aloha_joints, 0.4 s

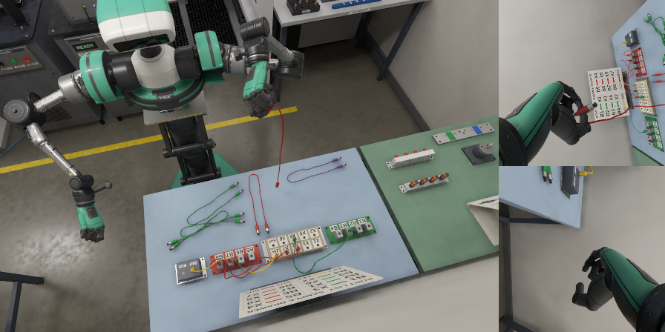R joints 42 82 -66 115 12 -39 20, 502 -398 1007, 44 -58 -68, 80 60 1, 14, tips 17 27 107, 17 67 108, 7 43 75, -10 40 66, -22 39 59. L joints 76 69 -21 120 78 -96 -28, 419 324 1419, 56 45 -69, -63 78 0, 3, tips 20 -33 107, 19 -58 108, 6 -45 63, -10 -43 56, -22 -42 50. Torso joints 385. Base. Camera 887 168 2021, -46 9 -88, 24 97 -3
[1.332, 1.205, -0.363, 2.088, 1.355, -1.669, -0.484, 0.03, 0.020, -0.033, 0.107, 0.019, -0.058, 0.108, 0.006, -0.045, 0.063, -0.010, -0.043, 0.056, -0.022, -0.042, 0.050, 0.740, 1.427, -1.153, 2.004, 0.210, -0.687, 0.345, 0.14, 0.017, 0.027, 0.107, 0.017, 0.067, 0.108, 0.007, 0.043, 0.075, -0.010, 0.040, 0.066, -0.022, 0.039, 0.059, 0.385, 0.000, 0.000, 0.000]

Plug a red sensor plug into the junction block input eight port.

[1.332, 1.206, -0.362, 2.089, 1.355, -1.668, -0.483, 0.01, 0.020, -0.038, 0.104, 0.020, -0.051, 0.104, 0.006, -0.044, 0.063, -0.010, -0.044, 0.055, -0.021, -0.041, 0.051, 0.740, 1.428, -1.153, 2.005, 0.210, -0.687, 0.346, 0.15, 0.017, 0.026, 0.107, 0.017, 0.067, 0.108, 0.007, 0.043, 0.074, -0.010, 0.040, 0.066, -0.021, 0.039, 0.059, 0.385, 0.000, 0.000, 0.000]
